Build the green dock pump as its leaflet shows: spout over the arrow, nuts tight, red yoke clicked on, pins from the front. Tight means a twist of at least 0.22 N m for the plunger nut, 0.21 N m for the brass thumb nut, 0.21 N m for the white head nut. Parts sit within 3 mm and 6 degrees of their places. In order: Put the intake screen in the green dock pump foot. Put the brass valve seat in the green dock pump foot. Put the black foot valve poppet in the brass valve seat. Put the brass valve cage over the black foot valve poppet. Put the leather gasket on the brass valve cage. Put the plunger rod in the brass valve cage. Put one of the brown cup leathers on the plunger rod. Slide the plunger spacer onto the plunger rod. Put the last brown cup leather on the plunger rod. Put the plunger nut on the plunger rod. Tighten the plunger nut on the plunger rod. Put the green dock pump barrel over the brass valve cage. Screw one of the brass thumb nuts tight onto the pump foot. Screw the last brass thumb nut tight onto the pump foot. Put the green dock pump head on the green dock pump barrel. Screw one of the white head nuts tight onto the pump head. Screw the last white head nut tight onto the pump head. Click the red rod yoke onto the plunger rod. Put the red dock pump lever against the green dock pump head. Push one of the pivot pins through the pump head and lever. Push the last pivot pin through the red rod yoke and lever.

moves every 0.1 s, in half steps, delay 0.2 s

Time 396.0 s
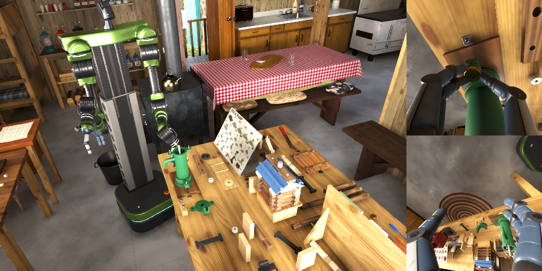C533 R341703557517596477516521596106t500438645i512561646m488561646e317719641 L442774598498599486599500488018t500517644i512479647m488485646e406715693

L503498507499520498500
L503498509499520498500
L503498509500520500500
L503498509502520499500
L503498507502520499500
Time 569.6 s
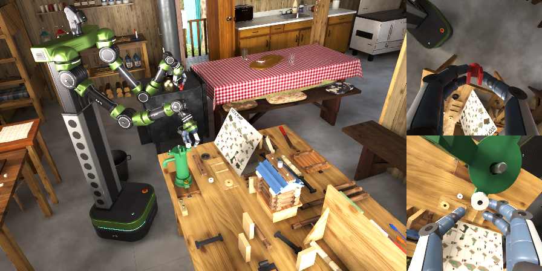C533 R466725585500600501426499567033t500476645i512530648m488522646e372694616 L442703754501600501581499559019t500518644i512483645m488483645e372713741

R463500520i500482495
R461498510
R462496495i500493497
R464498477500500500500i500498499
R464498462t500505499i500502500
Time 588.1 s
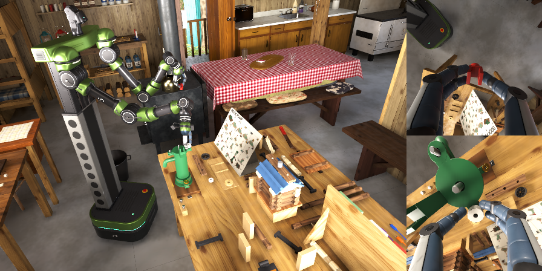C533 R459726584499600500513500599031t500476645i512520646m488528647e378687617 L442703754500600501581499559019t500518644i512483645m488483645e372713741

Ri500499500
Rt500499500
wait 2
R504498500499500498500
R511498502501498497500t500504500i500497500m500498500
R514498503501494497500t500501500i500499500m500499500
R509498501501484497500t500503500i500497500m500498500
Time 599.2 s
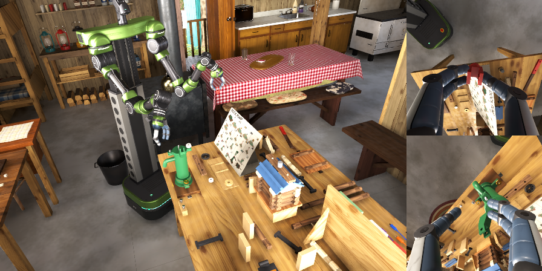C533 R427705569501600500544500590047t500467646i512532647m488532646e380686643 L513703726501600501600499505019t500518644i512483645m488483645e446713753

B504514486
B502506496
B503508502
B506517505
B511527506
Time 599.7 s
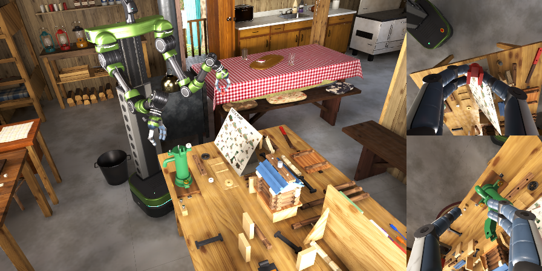C533 R422705569501600500550500586047t500467646i512532647m488532646e382687646 L520703719501600501600499498019t500518644i512483645m488483645e456713752

B515537509
B518546512
B521554514
B523559515
B524563515
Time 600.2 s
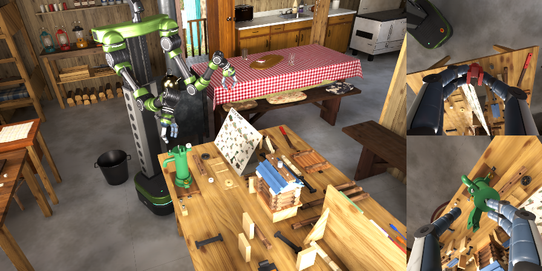C533 R442706576501600500548500588047t500467646i512532647m488532646e401686652 L536703728501600501600499500019t500518644i512483645m488483645e472713760

B525565516
B525565517
B525564517
B524562516
B522557514
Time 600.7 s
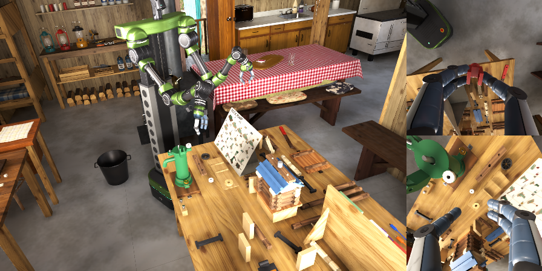C533 R485706593501600500543500590047t500467646i512532647m488532646e439686667 L570703751501600501600499506019t500518644i512483645m488483645e504713778

B519551513
B517543511
B514535509
B510525506
Li500520492m500521491 B506514503
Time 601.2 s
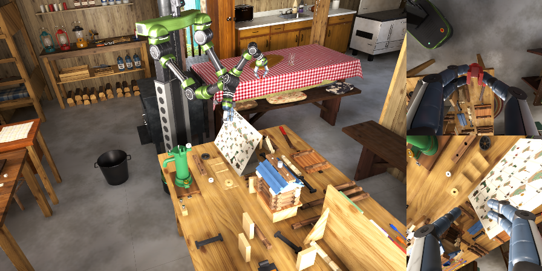C533 R523705610500600500538500592047t500467646i512532647m488532646e472687681 L599703772501600501599499511019t500518644i512483645m488483645e531713796

B504503501
B510494500
B522486500
B532481500
B536479500
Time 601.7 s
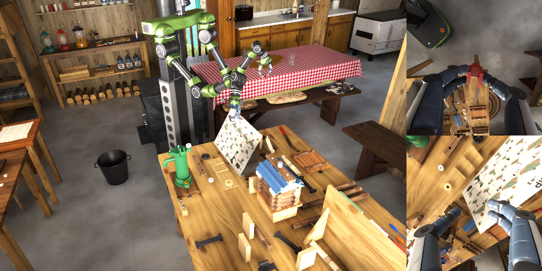C533 R531705613501600499537500593047t500467646i512532647m488532646e480687683 L606702776501600501599499512019t500518644i512483645m488483645e538713798

B532481499
B522487500
hold
hold
hold
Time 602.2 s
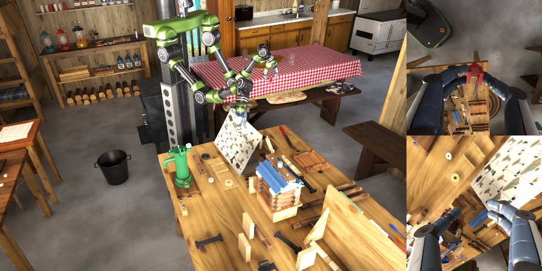C533 R538708592500600501537499593047t500467646i512532647m488532646e486687666 L613703755501600502599499512019t500518644i512483645m488483645e544713781

hold
hold
hold
hold
R496496501499500498500
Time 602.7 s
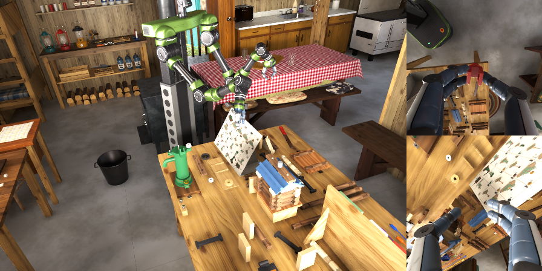C533 R536705597501600499537500593047t500467646i512532647m488532646e486686666 L611702760501600500599499512019t500518644i512483645m488483645e544713782

hold
hold
hold
hold
R499502498
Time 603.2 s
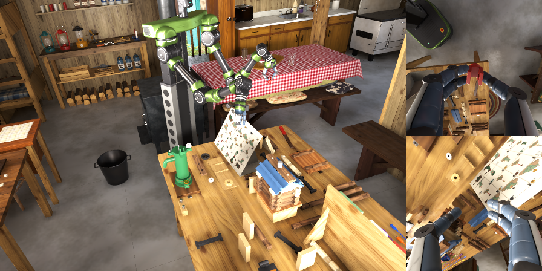C533 R537705596501600500537500593047t500467646i512532647m488532646e486687666 L611702758501600501599499512019t500518644i512483645m488483645e544713781

hold
R491506499500498500500
R476532492503490501500
R458566479506484504500
R435604469508478505500
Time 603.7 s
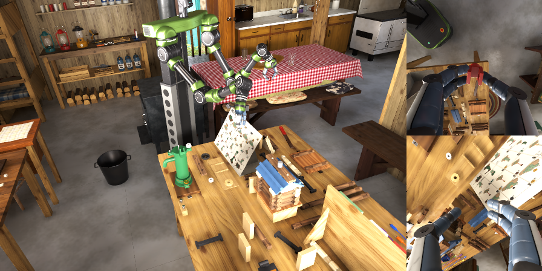C533 R537706595501600500537500593047t500467646i512532647m488532646e486687666 L612703758501600501599499512019t500518644i512483645m488483645e544713781

R420628462509476507500
R404642459507478506500
R396644462507482506500
R391646466504484505500
R389644471501486502500
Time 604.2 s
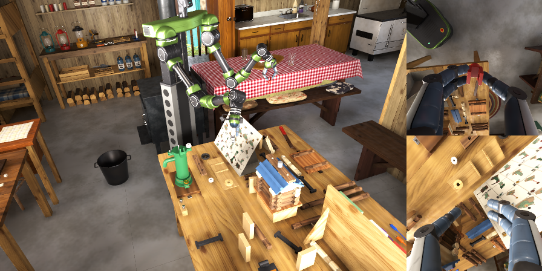C533 R524727589497600505524496597047t500467646i512532647m488532646e474696667 L612703758501600501599499512019t500518644i512483645m488483645e544713781

R388644474497484499500
R391638477497484497500
R397628481493482494500
R409614485493484492500
R424594490490484491500
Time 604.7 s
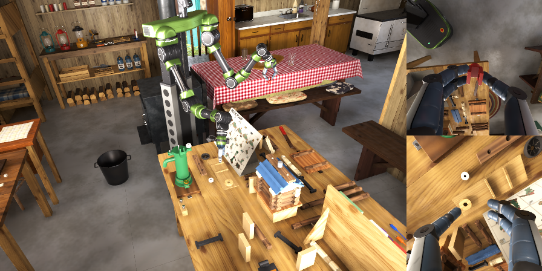C533 R505753583495600506514495599047t500467646i512532647m488532646e463704670 L612703758501600501599499512019t500518644i512483645m488483645e544713781

R440572493490488491500
R463544497493492494500
R478522499
hold
hold
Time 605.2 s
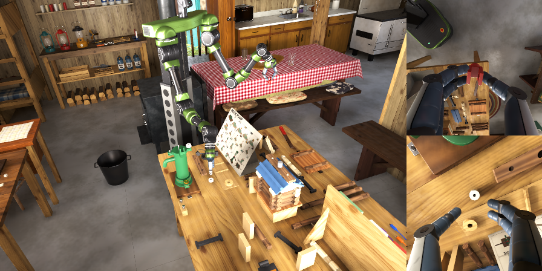C533 R491771580500600501505499600047t500467646i512532647m488532646e453711675 L611703758501600501599499512019t500518644i512483645m488483645e544713781

hold
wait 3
R501498502
hold
hold
hold
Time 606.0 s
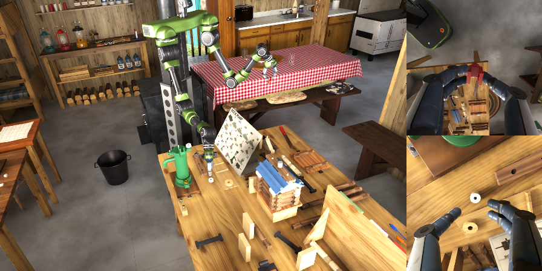C533 R490772580500600500504500600047t500467646i512532647m488532646e452711676 L612703758501600501599499512019t500518644i512483645m488483645e544713781

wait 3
R499522503
R500546504
R500566504500498500500
R500570504
R500566504
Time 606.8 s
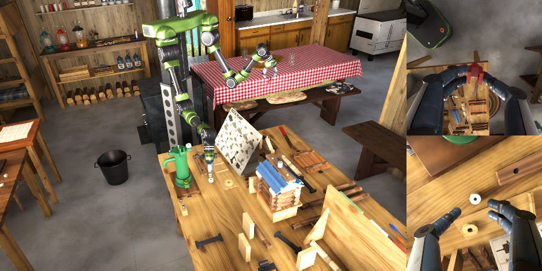C533 R490776580500600500504500600047t500467646i512532647m488532646e452711675 L612703758501600501599499512019t500518644i512483645m488483645e544713781

R498558505
R499546503
R499536503
R499522503
R499512503
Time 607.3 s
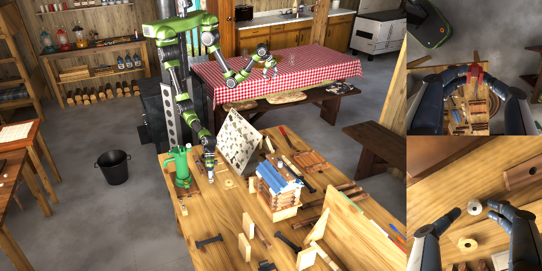C533 R490788581500600501503499600047t500467646i512532647m488532646e453710674 L612703758501600501599499512019t500518644i512483645m488483645e544713781

hold
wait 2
Rt500505500i500496500m500496500
Rt500512500i500488500m500488500
Rt500512500i500488500
Rt500502499i500499499m500499500
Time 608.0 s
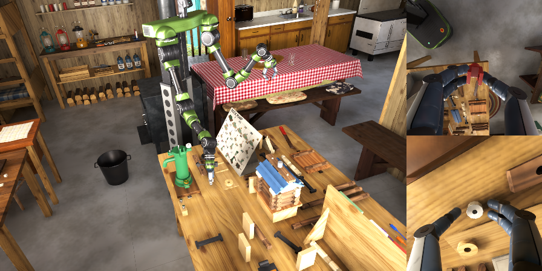C533 R490790581500600500503500600046t500468646i512531647m488531646e454709673 L612703758501600501599499512019t500518644i512483645m488483645e544713781

Rt500509497i500493498m500494498
Rt500503500i500496500m500497500
Rt500506498i500495499m500495499
Rt500513495i500489496m500490497
Rt500522489i500482493m500484494
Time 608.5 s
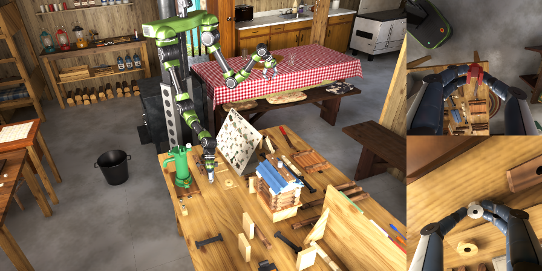C533 R490790581500600500503500600023t500481644i512521646m488520646e454709673 L612703758501600501599499512019t500518644i512483645m488483645e544713781

Rt500517493i500485495m500487496
Rt500512496i500488496m500491497
Rt500510497
hold
Ri500489497m500491498
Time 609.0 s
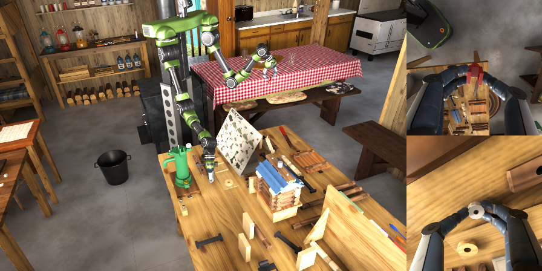C533 R490790581500600500503500600019t500483643i512520646m488519645e454709673 L612703758501600501599499512019t500518644i512483645m488483645e544713781

hold
R499494503i500490497m500492498
R499478503t500510497
R499458503t500509497m500493498
R505432507i500491497
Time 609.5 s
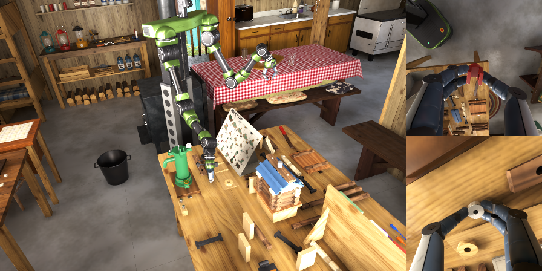C533 R490790581500600500503500600020t500482644i512520646m488518646e454709673 L612703758501600501599499512019t500518644i512483645m488483645e544713781

R515410511501496504500m500494498
R540394528503490509500t500508497
R566384546507482514500t500509497
R586380560508478516500t500510497i500490497m500493498
R598378568510476515500t500512496i500489496m500491497
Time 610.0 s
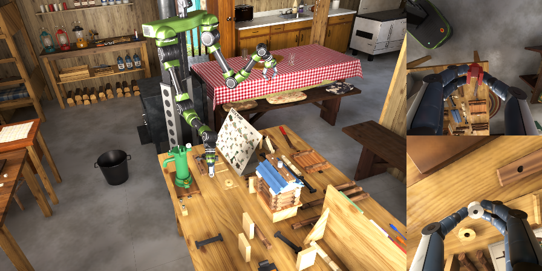C533 R492778582498600501502500600020t500482644i512520646m488518646e453711676 L611703758501600501599499512019t500518644i512483645m488483645e544713781

R604380574509476514500i500488496
R608382577509476512500
R610386578507476508500t500511496
R611388580506476504500i500489496
R612392584504476500500
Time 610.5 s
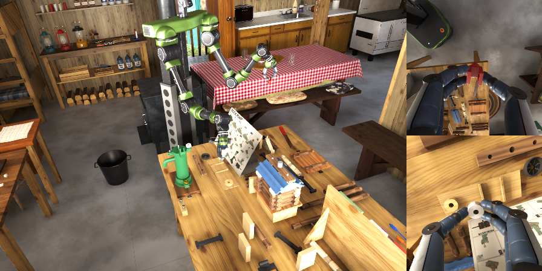C533 R512753596488599505485494599019t500483644i512520646m488518646e464709678 L612703758501600501599499512019t500518644i512483645m488483645e544713781

R613396586502476499500
R614400588500476496500
R615402590500476494500t500509497i500490497m500493498
R613404592499478492500t500508497i500491497m500494498
R613406592498478490500t500506498i500492498m500495498
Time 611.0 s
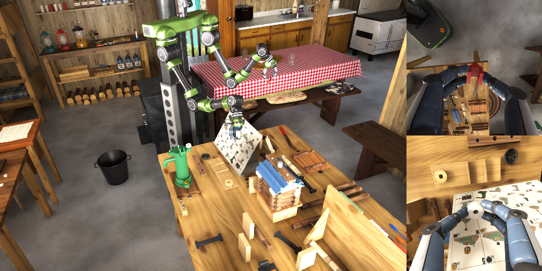C533 R532735610486599504471492595019t500482644i512520646m488518646e473705680 L612703758501600501599499512019t500518644i512483645m488483645e544713781

R611410593498478488500
R607414592500478487500t500507498
R597422588499480485500
R584432582500482487500
R569442570498484488500
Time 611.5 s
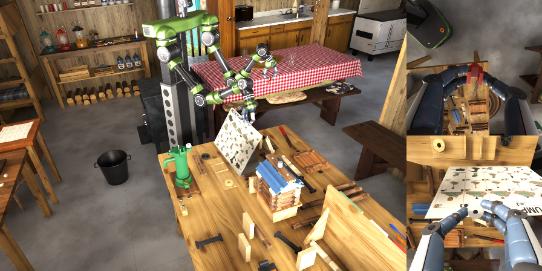C533 R554717628492600501457496590020t500482644i512520646m488518646e485700685 L612703758501600501599499512019t500518644i512483645m488483645e544713781

R555454556498488490500
R535468536
hold
R505492507
hold
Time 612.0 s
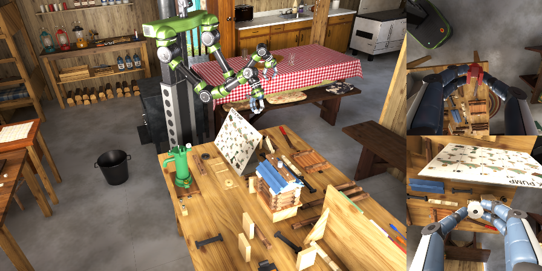C533 R568707641499600499448500585020t500482644i512520646m488518646e493695689 L612703758501600501599499512019t500518644i512483645m488483645e544713781

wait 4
R496500500
hold
hold
R496498500
hold
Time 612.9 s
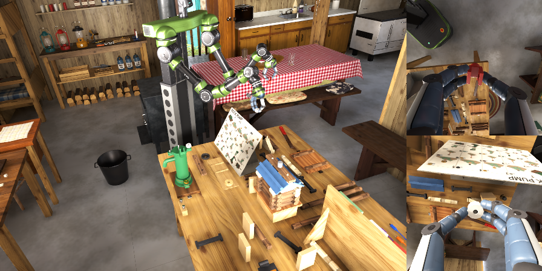C533 R569706642500600500448500585020t500482644i512520646m488518646e493695689 L612703758501600501599499512019t500518644i512483645m488483645e544713781

hold
B497501495
B490505481
B482510462
B475513448
B473514445
Ri500492497m500496499 B476512453
